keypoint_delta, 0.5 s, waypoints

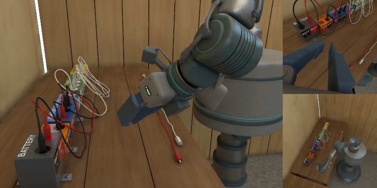R -20 224 487, -58 66 47, 71 14 69, 17. Base. Camera 1160, 0 34 94, 100 0 0

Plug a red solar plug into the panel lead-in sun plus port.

R512504550631575489649556461 B500500500
